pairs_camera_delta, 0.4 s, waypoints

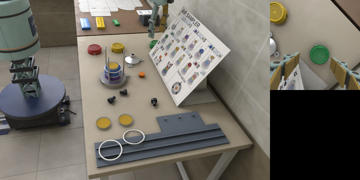R 123 -329 1172, -8 75 66, 63 -47 62, 94. Base. Camera 632, 7 -75 -66

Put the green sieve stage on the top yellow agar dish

position x=+5 y=+38 z=+52 rotation rx=+0.4 ry=+2.2 rz=+0.7 | base forward=+0 left=+0 turn_left=+0.0
